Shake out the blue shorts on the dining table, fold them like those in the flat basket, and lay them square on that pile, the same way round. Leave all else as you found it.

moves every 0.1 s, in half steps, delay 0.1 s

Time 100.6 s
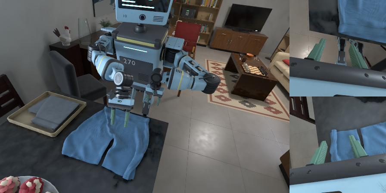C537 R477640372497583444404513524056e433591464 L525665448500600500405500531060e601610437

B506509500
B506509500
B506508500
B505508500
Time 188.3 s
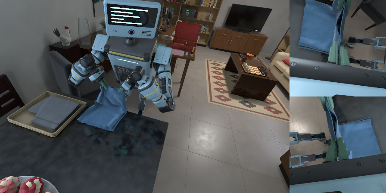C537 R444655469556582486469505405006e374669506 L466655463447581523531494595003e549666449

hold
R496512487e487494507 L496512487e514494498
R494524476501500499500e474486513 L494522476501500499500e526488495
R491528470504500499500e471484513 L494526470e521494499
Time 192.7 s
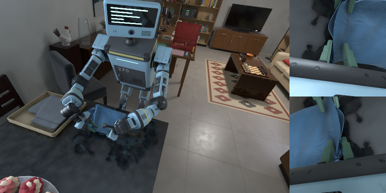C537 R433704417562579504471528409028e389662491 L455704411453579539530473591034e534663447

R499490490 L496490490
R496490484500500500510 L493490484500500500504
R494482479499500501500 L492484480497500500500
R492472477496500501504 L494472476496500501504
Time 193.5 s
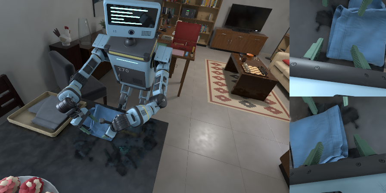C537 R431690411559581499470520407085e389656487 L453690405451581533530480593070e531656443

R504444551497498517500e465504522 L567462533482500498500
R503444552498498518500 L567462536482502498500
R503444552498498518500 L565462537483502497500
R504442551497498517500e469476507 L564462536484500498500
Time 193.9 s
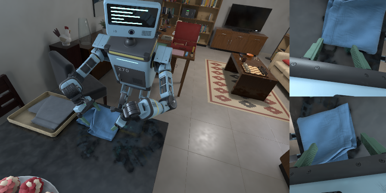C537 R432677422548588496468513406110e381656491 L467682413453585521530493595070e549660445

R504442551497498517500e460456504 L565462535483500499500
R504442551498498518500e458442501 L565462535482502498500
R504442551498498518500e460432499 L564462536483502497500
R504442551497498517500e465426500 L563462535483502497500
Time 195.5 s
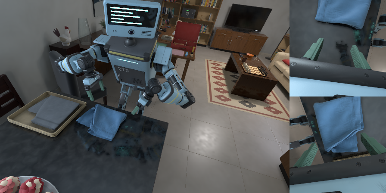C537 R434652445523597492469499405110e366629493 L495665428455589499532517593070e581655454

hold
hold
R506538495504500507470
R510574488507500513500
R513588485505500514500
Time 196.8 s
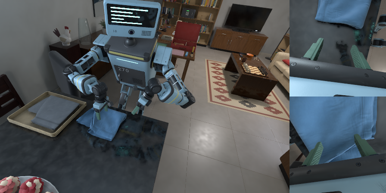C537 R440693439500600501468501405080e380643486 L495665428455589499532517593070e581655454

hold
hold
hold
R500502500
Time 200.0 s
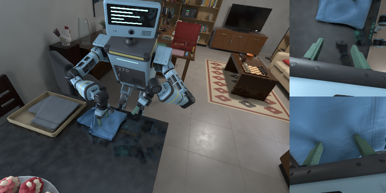C537 R440707441500600500469500405080e381650489 L495665428455589499532517593070e581655454

R506502521
R506502521500498500500
R506504521
R506504524
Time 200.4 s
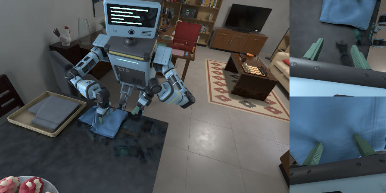C537 R442707445500600499470499405080e380651490 L495665428455589499532517593070e582655454

R506502524
R508502523501498501500
R508504523
R508504523
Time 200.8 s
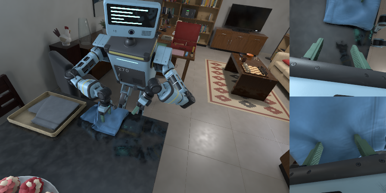C537 R443707450499600499470499404080e379652491 L495665429455589499532517593070e582655454

R506502524501498499500
R506502524
R508504523
R508504523
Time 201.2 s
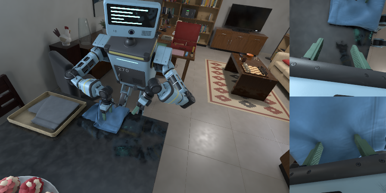C537 R445707455500600500471500404080e378653492 L495665429455589499532517593070e582655454

R508502523500498500500
R505504523
R505504523
R508502523
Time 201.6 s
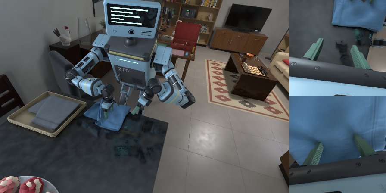C537 R446707459500600499472499404080e378653492 L495665428455589499532517593070e582655454

R508504523501498501500
R506504521
R505502514
hold
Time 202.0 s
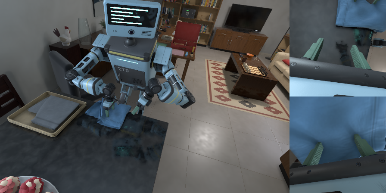C537 R448707464499600500473500404080e378654493 L495665429455589499532517593070e581655454

hold
hold
hold
hold
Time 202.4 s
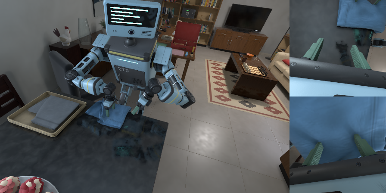C537 R448707464499600500473500404080e378654493 L495665429455589499532517593070e581655454

R499480499500500497500 L496502498497500503503
R497458497499500496500 L490504498493500504500
R497448494497500494500 L489504497491500505500
R496452493497500494496 L487506498491500505503
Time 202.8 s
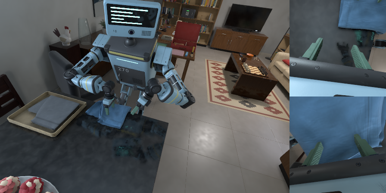C537 R448702464502600499473500404080e377653493 L494665428453588496531521593073e582656454

R486462485486496491500 L482512501488502508500
R475476479473494489500 L474516502484502509500
R470480476468494489500 L472518502483502511500
R471480475468494489500 L473518503483502511500
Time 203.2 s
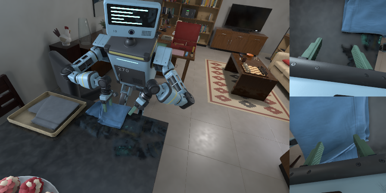C537 R444694461509599486476488404076e370649496 L489668428447584488531532590076e582659456

R473480474466494490500 L473518503483504511500
R472480476466494490500 L472516502483504511500
R471478478468494489500 L473516503483502511500
R470478476466494488500 L473516503483502511500
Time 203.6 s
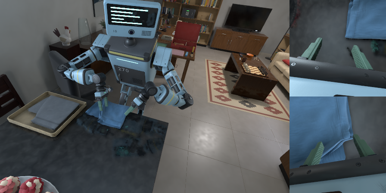C537 R438689455518591462478466408076e360648506 L483672429440577479529546584076e582663460

R472478476466494488500 L473516503483502511500
R472476476468494489500 L473516503481502512500
R471478478468492489500 L473516503481504512500
R471476478465494489500 L473518503483504511500
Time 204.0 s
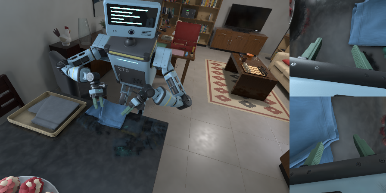C537 R432684450527577442479446419076e352648518 L477675430433568470526560576076e582669464

R470476479465494489500 L472518505483502511500
R472478482469494491500 L474514505484502509500
R483486488482496495500 L486508502490502507500
R496496496494498497500
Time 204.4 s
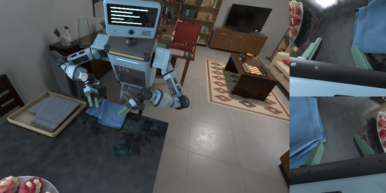C537 R426679446536559427478430432076e346648532 L471678431428559464523570567076e581674469

hold
hold
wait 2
L499502499
R499502501
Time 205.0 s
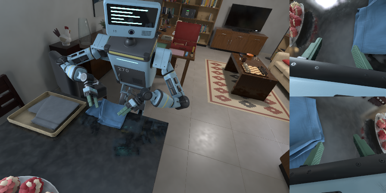C537 R426679446537558427477429433076e346648533 L471678431427558463522571567076e581675469

hold
hold
hold
B497500500
B488499500
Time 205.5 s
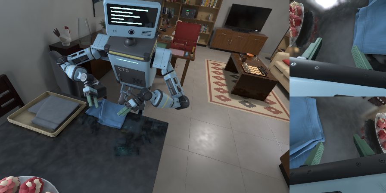C537 R426679446537558427477429433076e346648534 L471679431427558463522571567076e581675469

B476497500
B464495500
B453494500
B445494500
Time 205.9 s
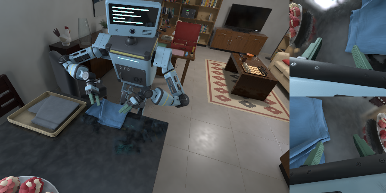C537 R427679455537558427477430433076e347648543 L473679439427558464522571567076e582675479

B440494500
B438493500
B439493501
R499500499 B442493501
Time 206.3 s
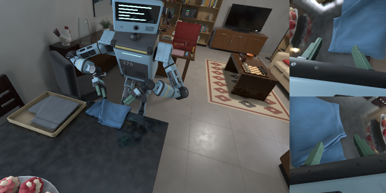C537 R433679481537558427478429433076e352648568 L478679466427558463522571567076e587675504

B448494500
B455495500
B465496500
B477497500
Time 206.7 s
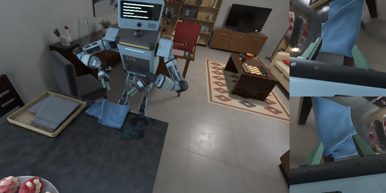C537 R437679504537558427478429433076e357648591 L482678489427558463522571567076e592675528

B490499500
hold
hold
hold
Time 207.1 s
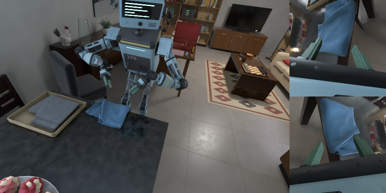C537 R438679510537558427478429433076e358648598 L483678495427558463522571567076e593675534

hold
hold
R500500500
hold
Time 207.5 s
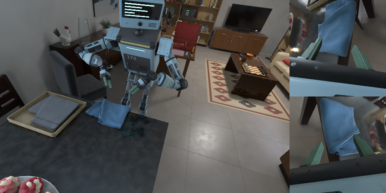C537 R438679510537558427478429433076e358648597 L483679495427558463522571567076e593675534

hold
R497518500490500504503 L503518500490500504503
R496534501480500508500 L506534500480500505500
R500532503481500506500e517556536 L507534502480500505500
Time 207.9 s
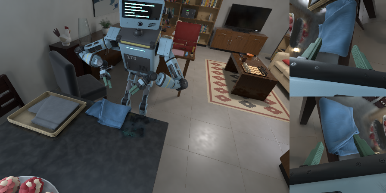C537 R438680510536556425478427435079e358649598 L483680495426556462521573565079e594676536

R500522503484500504500e527572543 L504524502486500505500
R501520501487500504500e541588552 L504522502487500504500
R496520501487502504500e556598563 L504522502487500504500
R493524501486502505500e574602573 L504524502486500505500e506518536
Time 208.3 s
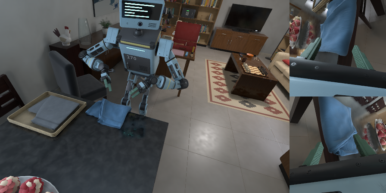C537 R438686510535548419482419444079e364664608 L484686495424548455519581555079e597679543

R493532504484502507500e589598578 L504530502483500505500e501526548
R493534504481502506500e591580574 L504530499481500506500e497530555
R490536495480502508500e582560558 L502532493481500506500e488534560
R492538488479502506500e569544542 L499536487479500506500e478538564
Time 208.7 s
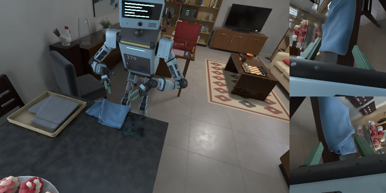C537 R437692511532538413485412455079e381684624 L485692495422538450515588545079e598684553

R493536484477500508500e556532530 L498536486476500506500e475534559
R492536486477500508500e546524523 L498538486477500508500e477526549
R493536487477500508500e535516514 L498536486477500508500e479520536
R495532489480502508500 L499530487481498506500
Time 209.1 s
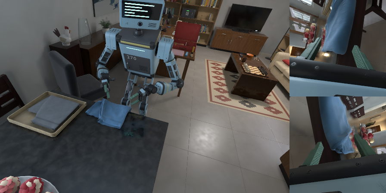C537 R435700507530525408490405471079e394692631 L485700492420525445510595529079e593691565

L502518493490498504500
R500504497497500500500 L501504499496500501500
R500500500
hold
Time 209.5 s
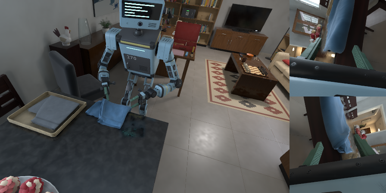C537 R434704506529517406493402481079e397693631 L485704490420517442507598520079e591692568

hold
R500504500501500501515 L499502499500500500515
R500506497 L497506497
R503506486e514508489 L488506493e482508498
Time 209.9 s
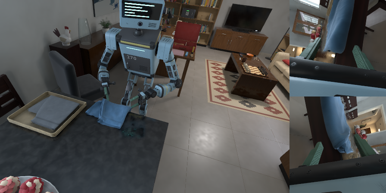C537 R434704506529517406494402480087e397693632 L485704490420517442507598519089e591692568

R509506475e522514479 L478504485e470514495
R511504471e522514474 L474504481503500500500e466514493
R509504469e522512474 L475504482e466512493
R509502469e524512472 L475504482500500500500e466512493
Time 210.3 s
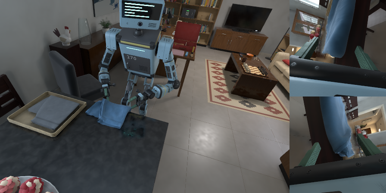C537 R436705501529517406494402480094e401695628 L480705487420517442506598520094e586695567

R511504471e525512474 L475506482e466512493
R509504472e523510475 L475504482e466510493
R509502472e523508475 L475504482e466508493
R511504471e525508474 L475506482e465508495
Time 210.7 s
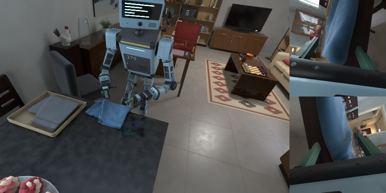C537 R438706494528517406494402480094e406698622 L474706483420517442506598520094e578697565

R509504472e523508475 L476504484e466508496
R505502482e516504485 L486502491e479504498
Re506502497 Le494502500
hold
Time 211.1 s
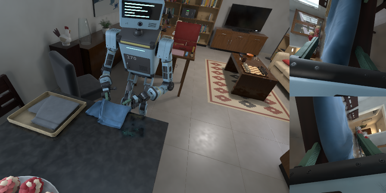C537 R439707489528517406494402480094e411699617 L470707480420517442507598520094e572698564

L500500500
hold
hold
R500500500500500500484 L500500500500500500484
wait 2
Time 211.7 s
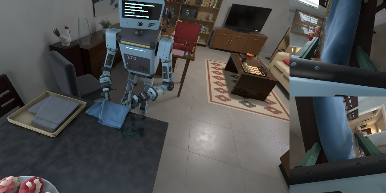C537 R439707489528517406494402480087e411699617 L470707480420517442507598520086e572699564

hold
R500500500500500500484 L500500500500500500484
hold
hold
